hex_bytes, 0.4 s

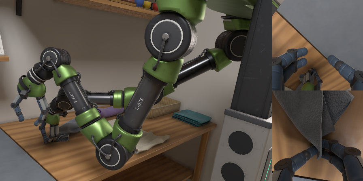R -332 517 1008, -11 99 3, 84 11 -53, 0, tips 0 -7 143, 12 9 145, -12 9 145. L -324 340 798, -5 100 5, -100 -5 1, 39, tips 0 28 145, 12 -28 146, -12 -28 146. Base. Camera 533, 3 23 97, 99 -13 0

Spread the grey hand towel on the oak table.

8907D45F98798087D5FFF8008008008008008008008008007C87C882D800800800B01800800800800800800800800800800800800
